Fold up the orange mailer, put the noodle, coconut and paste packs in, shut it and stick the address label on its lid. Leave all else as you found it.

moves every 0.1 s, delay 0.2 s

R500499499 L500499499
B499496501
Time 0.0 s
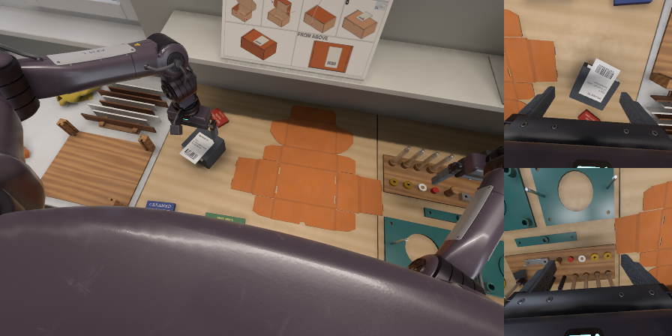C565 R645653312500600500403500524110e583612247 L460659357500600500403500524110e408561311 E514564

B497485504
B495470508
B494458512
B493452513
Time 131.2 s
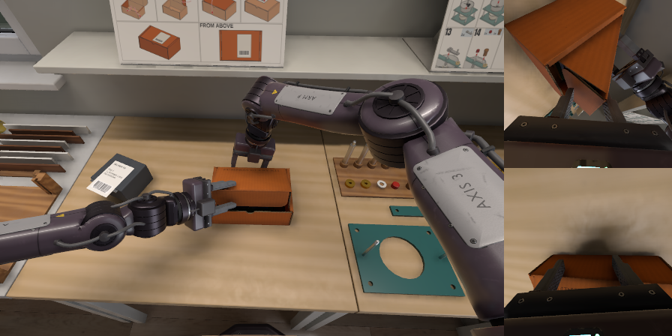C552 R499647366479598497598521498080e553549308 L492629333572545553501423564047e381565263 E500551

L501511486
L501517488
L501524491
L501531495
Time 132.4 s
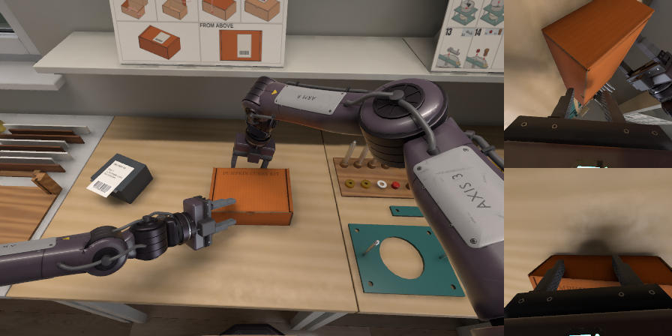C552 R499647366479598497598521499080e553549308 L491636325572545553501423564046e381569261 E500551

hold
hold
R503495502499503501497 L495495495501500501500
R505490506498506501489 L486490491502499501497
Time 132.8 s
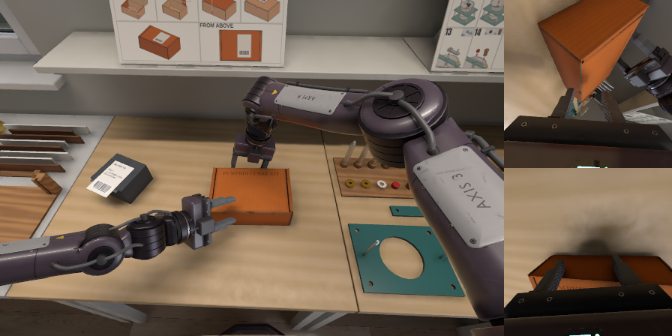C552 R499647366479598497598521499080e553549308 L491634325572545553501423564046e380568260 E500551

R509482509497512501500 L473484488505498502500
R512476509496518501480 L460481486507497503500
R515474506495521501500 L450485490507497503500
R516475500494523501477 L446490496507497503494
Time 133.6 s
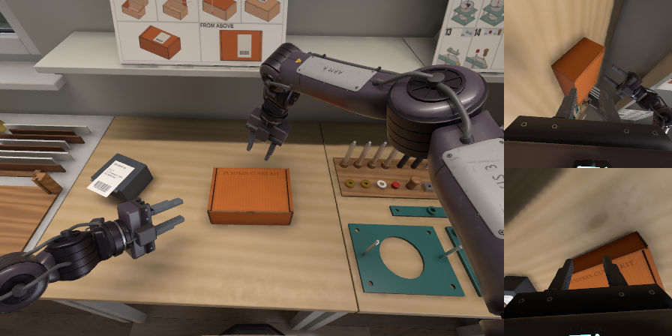C552 R509631371475597495584520450044e560545309 L458626320564540565503414551037e373550234 E500551

R524492487493523501500 L443500505508497503500e502493484
R525494486493523502490 L444502508508497503500e501497492
R526496485494524502500 L445506512507497503500
R526497485494524502491e535503488 L446508515508496503495
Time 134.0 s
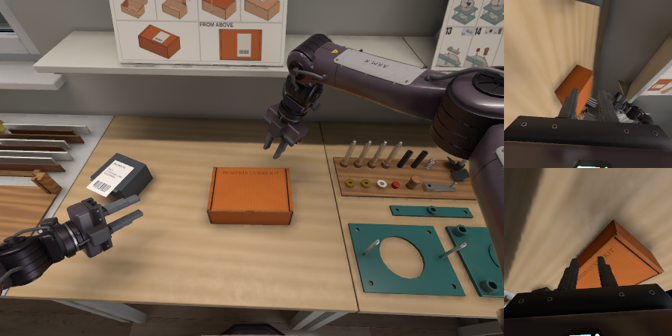C552 R518626367471596496561515422025e575544307 L432625322559535573504409541032e373543223 E500551

R526497486493523502500 L447511515508496503500
R525496486493523501494 L447513516507496503500
R525497485494523501500 L450516514507497503500
R523498486495521502495 L455518511507497503497
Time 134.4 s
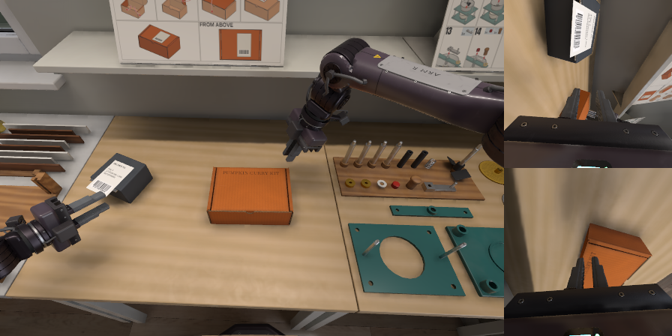C552 R529625361468595498529508405006e592546302 L408629329554529579507405531027e373546226 E500551

R518498489495515501500 L468515506505497503500
R512498493497509501500 L481510503503498502500
R506499497499504500500 L491505501
R502500498
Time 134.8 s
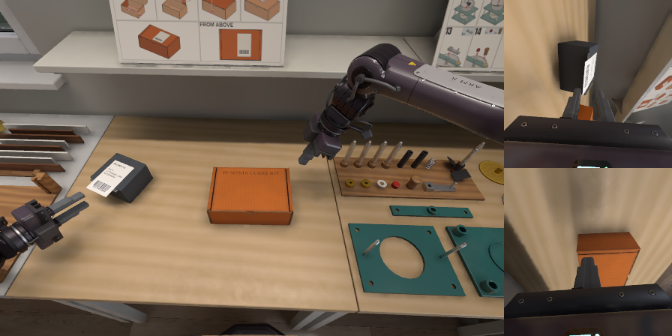C552 R538624356466594500502501400000e603548295 L391636333550525583510403523024e373553236 E500551

R500499499500500500500
hold
hold
hold
R501500499
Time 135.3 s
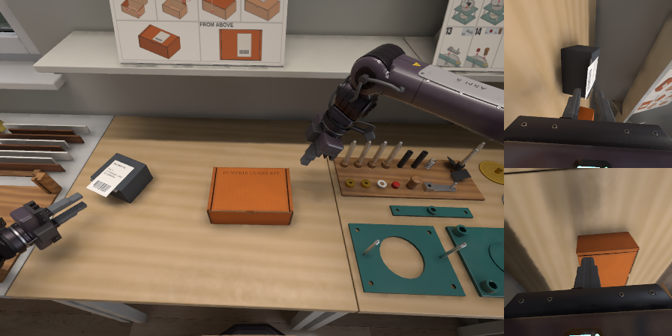C552 R539624356466594501499500400000e604549295 L389637333549524584510403522024e373555238 E500551

R501500500
hold
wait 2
L503499503
L506500508
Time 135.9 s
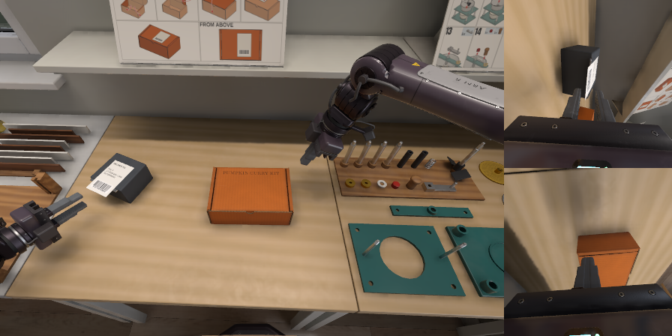C552 R539624356466594500499500400000e604549295 L389637333549524584510403522024e373555238 E500551

L509502512
L510503513
L510502513501500500500
L508502512e503507514
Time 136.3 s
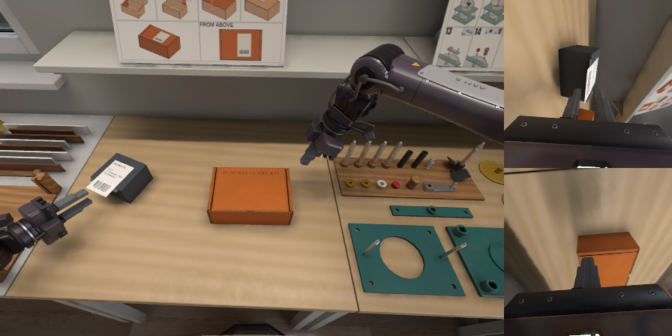C552 R539624356466594501499500400000e604549295 L391638338549524584510403522024e373556239 E500551

L507502509
L505500505
R501500498 L502500502
hold
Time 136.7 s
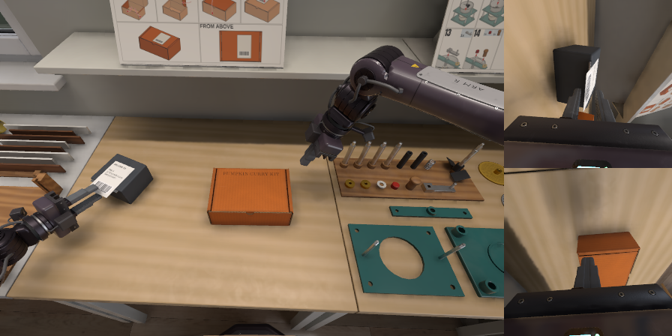C552 R539625356466594501499500400000e604549295 L395640342549524584510403522024e374559244 E500551

hold
L501499498500499500476
hold
hold
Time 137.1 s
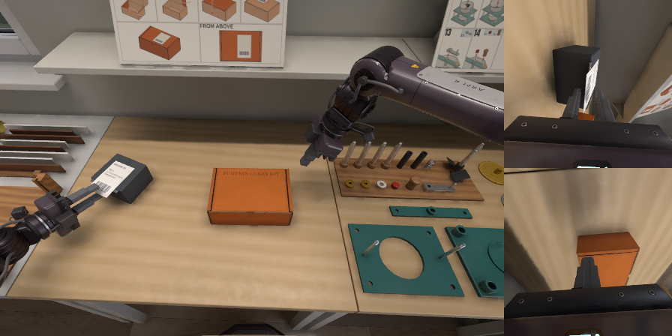C552 R539625356466594501499500400000e604549295 L395640343549524584510403522024e374560244 E500551

hold
hold
L501500499
hold
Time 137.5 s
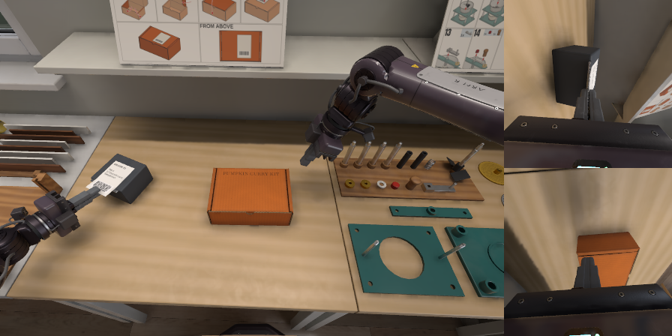C552 R539625356466594501499500400000e604549295 L395639343549523584509403521000e374560244 E500551

L500500497
L499496494
L498489491
L497482489
L498477492
